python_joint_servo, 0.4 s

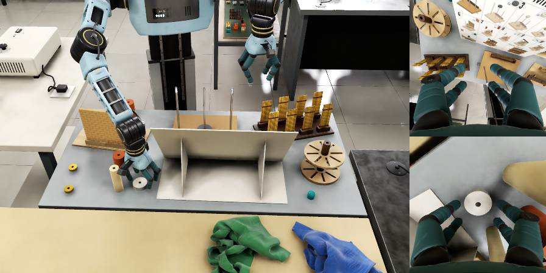R joints 80 18 -122 47 -68 60 -25, 567 -190 823, -6 5 -100, -64 -77 0, 60, tips 19 -37 131, 19 39 132, -19 38 131, -19 -38 131. L joints 127 35 -125 86 -59 82 -50, 522 200 1142, 0 0 -100, 0 -100 0, 41, tips 19 29 131, 19 -29 131, -19 -29 131, -19 28 131. Torso joints 773. Base. Camera 1461 -152 1754, -74 15 -65, 20 98 -1
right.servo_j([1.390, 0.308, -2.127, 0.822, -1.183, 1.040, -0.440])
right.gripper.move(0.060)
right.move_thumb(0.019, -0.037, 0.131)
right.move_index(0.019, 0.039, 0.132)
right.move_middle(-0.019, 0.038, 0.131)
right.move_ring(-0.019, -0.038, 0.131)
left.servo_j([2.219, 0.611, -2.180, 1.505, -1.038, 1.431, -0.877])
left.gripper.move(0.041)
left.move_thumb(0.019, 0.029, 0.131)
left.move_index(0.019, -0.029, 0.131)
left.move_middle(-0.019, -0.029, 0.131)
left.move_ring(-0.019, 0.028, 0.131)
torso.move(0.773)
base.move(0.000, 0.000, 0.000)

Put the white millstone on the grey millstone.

right.servo_j([1.368, 0.292, -2.125, 0.790, -1.183, 1.032, -0.452])
right.gripper.move(0.026)
right.move_thumb(0.019, -0.025, 0.131)
right.move_index(0.019, 0.023, 0.132)
right.move_middle(-0.019, 0.027, 0.131)
right.move_ring(-0.019, -0.026, 0.131)
left.servo_j([2.218, 0.610, -2.180, 1.503, -1.037, 1.431, -0.878])
left.move_ring(-0.019, 0.029, 0.131)
